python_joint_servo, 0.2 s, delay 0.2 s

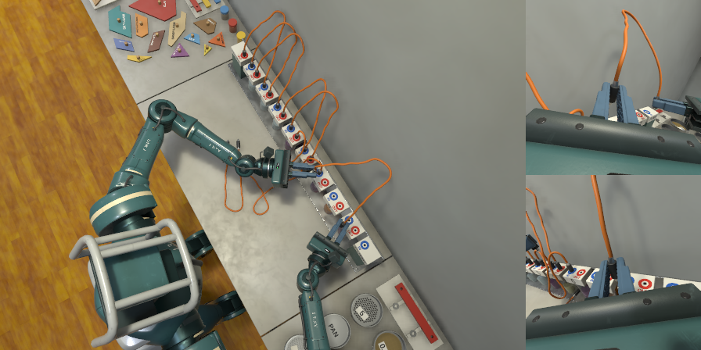R joints 91 48 -107 114 -10 -39 -78, 588 -97 223, 88 44 -16, 45 -89 1, 13. L joints 73 50 -90 110 -48 -30 -55, 583 83 265, 80 -58 15, -59 -81 2, 13. Torso joints 326. Base. Camera 235 -139 1429, 17 23 -96, 88 -48 4
right.servo_j([1.581, 0.838, -1.866, 1.987, -0.178, -0.689, -1.362])
right.gripper.move(0.013)
left.servo_j([1.282, 0.874, -1.568, 1.919, -0.842, -0.525, -0.959])
left.gripper.move(0.013)
torso.move(0.326)
base.move(0.000, 0.000, 0.000)

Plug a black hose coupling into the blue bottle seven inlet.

right.servo_j([1.363, 0.665, -1.788, 1.769, -0.435, -0.909, -1.214])
right.gripper.move(0.000)
left.servo_j([1.251, 0.577, -1.666, 1.743, -0.472, -0.975, -1.293])
left.gripper.move(0.000)
